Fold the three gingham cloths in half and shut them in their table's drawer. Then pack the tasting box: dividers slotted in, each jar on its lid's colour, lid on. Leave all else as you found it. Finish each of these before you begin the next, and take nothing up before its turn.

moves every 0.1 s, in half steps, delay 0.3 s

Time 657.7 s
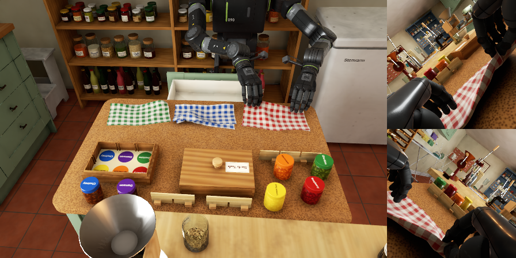C541 R552673478509590457520456412000t515545622i524556625m505555625r487550622l472552609e498654584 L590679476481590461540544581034t515478624i521428625m504428625r487427622l472425609e647658582

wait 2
R499494502501498498500
R498490503 Lt502503501
R498484503502498497500
R497482505502498497500
R498478503502496497500 L498498503
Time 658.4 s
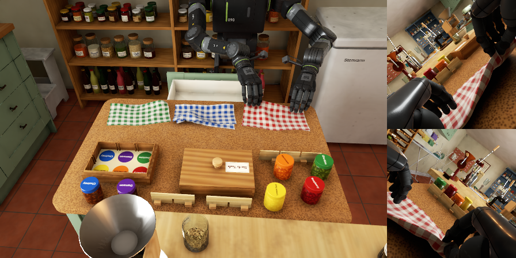C541 R552673478510590458520456412000t515545622i524556625m505555625r487550622l472552609e498653584 L590679476481590461540544581034t514478624i521428625m504428625r487427622l472425609e647658582

R498478503502496497500
R498478503503496495500 Lt502504501
R497478505503498495500
R497476505503498495500
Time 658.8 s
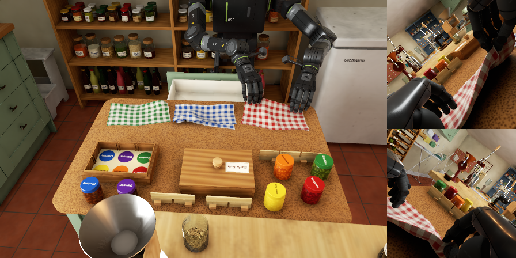C541 R552669478513590459521457412000t515545622i523556625m505555625r487550622l472552609e497652584 L590679476481590461540544581035t515478624i521428625m504428625r487427622l472425609e647658582

R497476505503496495500 Lt502504500
R498476503503496495500
R498478503503496495500
R498480503 Lt502504500
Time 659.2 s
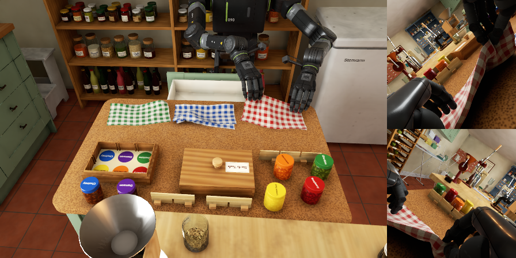C541 R552666479516591461521458412000t515545622i523556625m505555625r487550622l472552609e497650584 L590679476481590461540544581035t515478625i521428625m504428625r487427622l472425609e647658582

R497484505500498496500
R497488505
hold
Lt501504501
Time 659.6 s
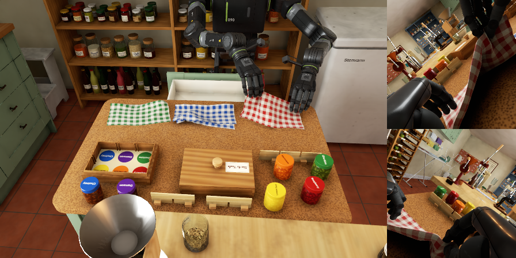C541 R552662479519591463522459411000t515545622i523556625m505555625r487550622l472552609e497648583 L590679476481590461540544581035t515478624i521428625m504428625r487427622l472425609e647658582

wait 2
L496498502t500502501m500501500r500501500l500502500
L494498501499502502500t500501500
L490498501497504501500t500496499i500503499m500502499r500506500l500506500
L487498499496504502500t500499500i500500501m500501500r500502500l500501500
L485498498496506502500t501495500i500502500m500501500r500504500l500504500
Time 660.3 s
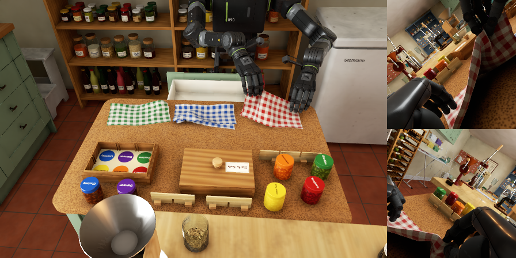C541 R552661479521591463522459411000t515545622i523556625m505555625r487550622l472552609e496648583 L590679476481590461540544581035t515479624i521428625m504428625r487428622l472425609e647658582

L488494497t501492499i500503500m500502500
L487496499497506501500t501486497i500507498m500504499r500504500l500504500
L487494499496504502500t500501500i500501500m499500500r500499500l500498500
L488496500496504502500t499506501i500498500m500499500r500497500l500496500
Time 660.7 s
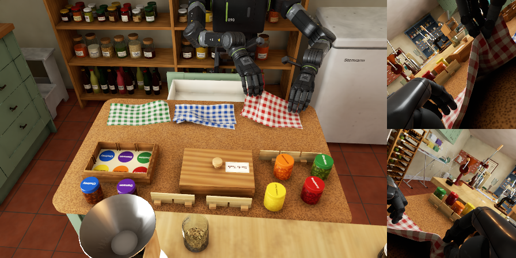C541 R552661479521591463522459411000t515545622i523556625m505555625r487550622l472552609e496648583 L588679475479589460542545579032t515476624i521429626m504430625r487431622l472429609e646659581

L491494499i500497501r500496500
Lt500504501
L496496502500502500500
hold
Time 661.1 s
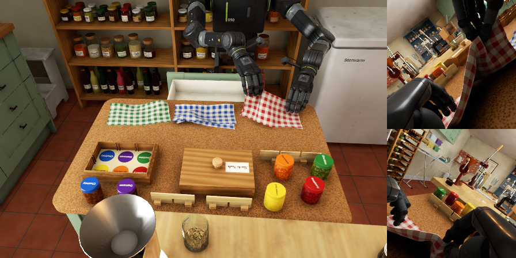C541 R552661479521591463522459411000t515545622i523556625m505555625r487550622l472552609e496648583 L586679474477588459543547577025t515472624i521432625m504431625r487432622l472430609e644659581

hold
hold
Lt500497500i500501500r500504500l500504500
Lt500492499i500504500m500501500r500506500l500506500
